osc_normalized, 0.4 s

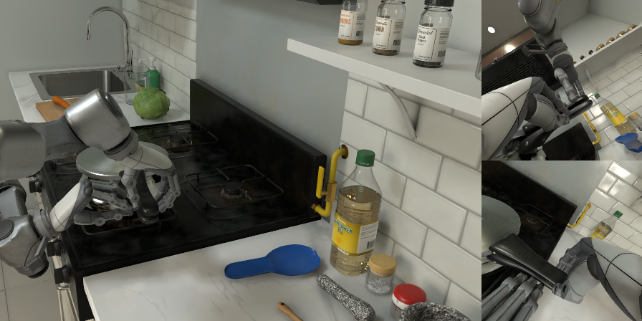R 617 -258 1080, -5 14 -99, 100 -1 -5, 29, tips 15 27 134, 24 73 135, 6 73 135, -11 69 131. L 582 -220 1053, 95 -15 -26, -26 4 -97, 0, tips 17 -44 135, 25 -55 135, 6 -52 134, -11 -53 130. Base. Camera 344 -1131 1561, 44 81 -39, 88 -47 4

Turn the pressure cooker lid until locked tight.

[-0.010, -0.002, 0.000, 0.003, -0.002, -0.042, 0.72, -0.006, 0.001, 0.000, 0.000, 0.000, 0.000, 0.000, 0.000, 0.000, 0.000, 0.000, 0.000, -0.023, 0.001, 0.006, -0.005, -0.005, 0.000, 0.99, 0.006, 0.008, 0.003, 0.000, 0.000, 0.000, 0.000, 0.000, 0.000, 0.000, 0.000, 0.000, 0.000, 0.000, 0.000]
